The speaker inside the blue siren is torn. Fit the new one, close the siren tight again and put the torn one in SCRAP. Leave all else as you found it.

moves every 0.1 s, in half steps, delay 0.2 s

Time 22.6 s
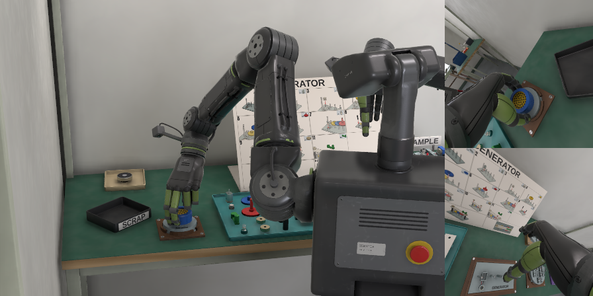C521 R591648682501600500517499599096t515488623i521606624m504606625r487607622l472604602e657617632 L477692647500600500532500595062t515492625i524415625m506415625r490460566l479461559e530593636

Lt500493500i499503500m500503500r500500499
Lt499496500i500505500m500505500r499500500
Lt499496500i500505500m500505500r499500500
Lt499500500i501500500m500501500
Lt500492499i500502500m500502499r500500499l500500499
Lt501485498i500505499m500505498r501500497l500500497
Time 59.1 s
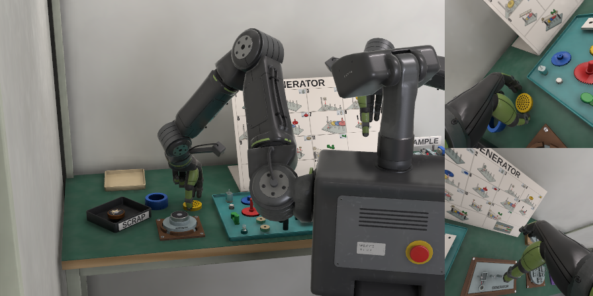C521 R591648682501600500517499599096t515488623i521606624m504606625r487607622l472604602e657617632 L483697678500600500483500401059t515490624i524417626m507416625r490460566l479461560e522594637

hold
hold
Lt500488500i500512500m500512501
hold
Lt500488500i500512500m500512500
Lt500502500i500501500m500502500
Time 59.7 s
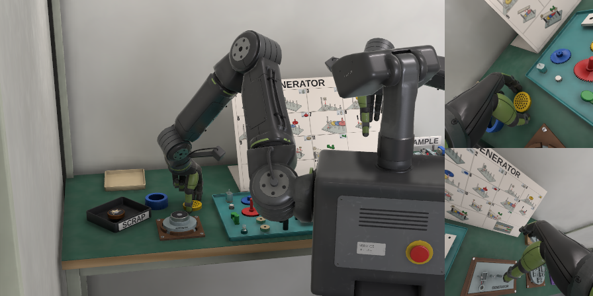C521 R591648682501600501517499599096t515488623i521606624m504606625r487607622l472604602e657617632 L483699678500600500483500401049t515485625i524422626m507421626r490460566l479461560e521595638

Lt500497499i499503499m500502499
Lt501493499i499504499m499503499r500500497l501500497
L501496496
L501486496r500500497
L500466493r500500497l500500497
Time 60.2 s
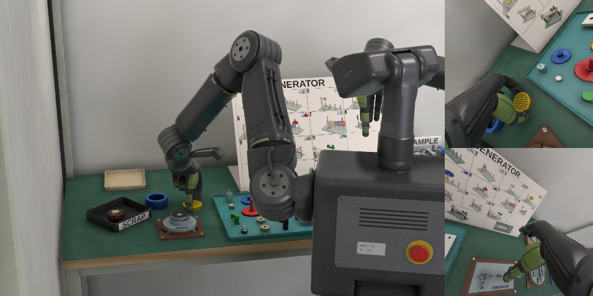C521 R591648682501600500517499599096t515488623i521606624m504606625r487607622l472604602e657617632 L483699678500600500483500401043t515484624i524426625m506425625r490460564l479461558e521595638

L499444484t500493499r500500497e514468468
L495442459
L489456424r500499498l500499498
L484474401
L481488391
